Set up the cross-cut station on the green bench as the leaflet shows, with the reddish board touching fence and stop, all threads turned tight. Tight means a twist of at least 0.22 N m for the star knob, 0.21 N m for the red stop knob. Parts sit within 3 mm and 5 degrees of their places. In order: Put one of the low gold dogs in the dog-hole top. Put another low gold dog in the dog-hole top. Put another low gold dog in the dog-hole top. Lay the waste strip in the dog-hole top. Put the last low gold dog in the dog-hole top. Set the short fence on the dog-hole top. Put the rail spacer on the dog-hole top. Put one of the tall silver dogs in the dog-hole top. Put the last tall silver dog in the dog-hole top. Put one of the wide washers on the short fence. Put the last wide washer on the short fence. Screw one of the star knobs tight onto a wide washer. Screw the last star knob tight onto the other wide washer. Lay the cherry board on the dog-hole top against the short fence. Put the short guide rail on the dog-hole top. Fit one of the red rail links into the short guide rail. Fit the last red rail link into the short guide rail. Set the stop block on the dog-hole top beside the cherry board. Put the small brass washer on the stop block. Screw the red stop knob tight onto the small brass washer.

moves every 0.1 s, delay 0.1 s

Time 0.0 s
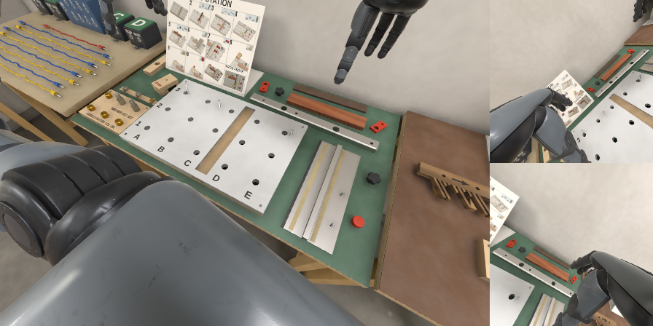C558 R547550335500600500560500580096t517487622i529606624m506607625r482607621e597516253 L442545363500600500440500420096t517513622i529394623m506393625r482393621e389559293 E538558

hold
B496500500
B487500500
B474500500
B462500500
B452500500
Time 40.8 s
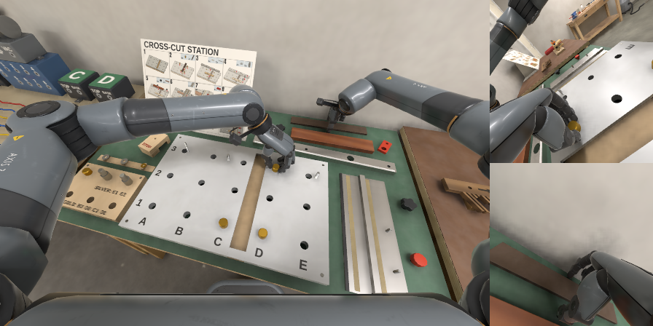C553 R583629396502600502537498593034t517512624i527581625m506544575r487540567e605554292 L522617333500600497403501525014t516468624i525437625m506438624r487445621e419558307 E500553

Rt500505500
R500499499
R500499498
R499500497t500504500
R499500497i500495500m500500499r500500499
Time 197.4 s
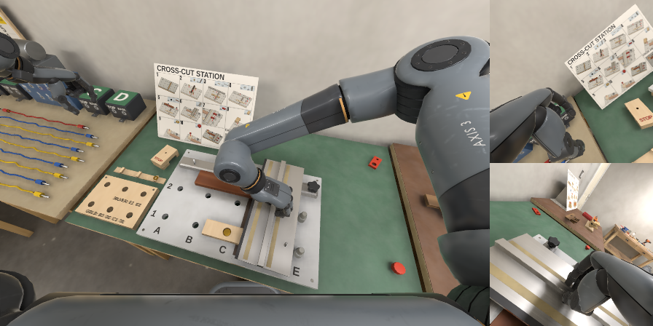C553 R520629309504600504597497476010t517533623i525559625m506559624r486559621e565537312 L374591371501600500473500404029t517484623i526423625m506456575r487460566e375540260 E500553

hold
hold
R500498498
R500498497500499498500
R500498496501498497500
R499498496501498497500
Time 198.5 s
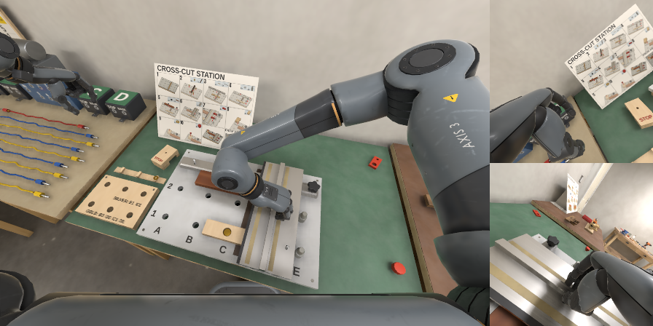C553 R520631307508600505597494478010t517533623i525559625m506559624r486559621e562539312 L374591371501600500473500404029t517484623i526423625m506456575r487460566e375540260 E500553

R501500499
R502500499
R501500499
R500500499
hold
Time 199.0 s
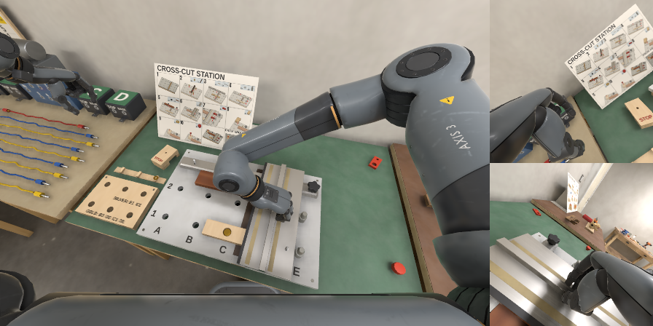C553 R520633307508600505597494478010t517533623i525559625m506559624r486559621e562540312 L374591371501600500473500404029t517484623i526423625m506456575r487460566e375540260 E500553

hold
R500502500t502519494i499488496m500494498r500498499
Rt499500500i500499500m500499500r500499500
Rt500499500i500501500m500501500r500501500
Rt500499500i500501500m500502500r500502500
R500502500t500498500i500502500m500502500r500503500
R500500500t500497500i500502500m500503500r500503500
R500491501500500499500t500491500i501509499m500508500r499508500
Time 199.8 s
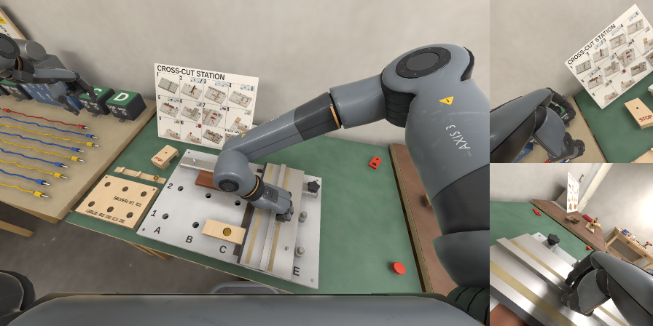C553 R520633307507600505597494478014t518532623i525562625m506562625r486561621e562540313 L374591371501600500473500404029t517484623i526423625m506456575r487460566e375540260 E500553

R499479502t499490500m500508500r499508500
R499469501t499494500
R500465500t499498500i500502500
R501470500t500501500
R501479500e501481496
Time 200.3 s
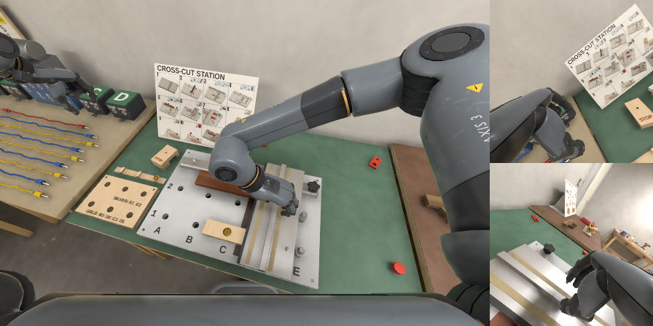C553 R520621308508600505597493478032t517522623i526571624m506570625r485570621e565533311 L374591371501600500473500404029t517484623i526423625m506456575r487460566e376540260 E500553

R500489500
hold
hold
R500500500
hold
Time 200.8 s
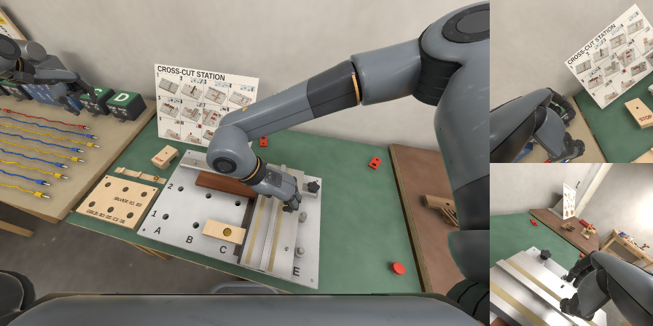C553 R520615308508600505597493478030t517523623i526570625m506570625r485570621e565528310 L374592371501600500473500404029t517484623i526423625m506456575r487460566e376540260 E500553

B500500510
B500500528
L498500499 B500500547
R497499499 B500500557
L496500498 B500500557
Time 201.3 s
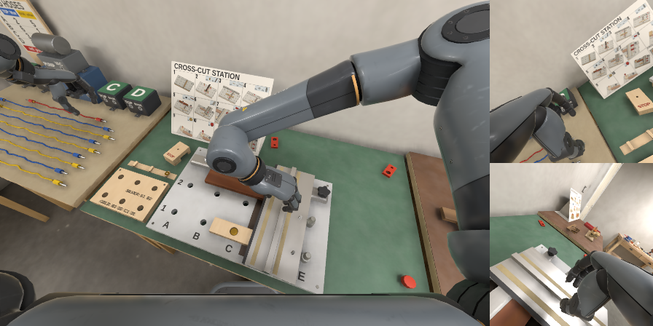C553 R520616307508600505597493478030t517523623i526570625m506570625r485570621e567528308 L373591371501600500473500404028t517484623i526423625m506456575r487460566e376540263 E500553

B500500548
B500500533
L504499501 B500500514
R503501501 L505499502
hold
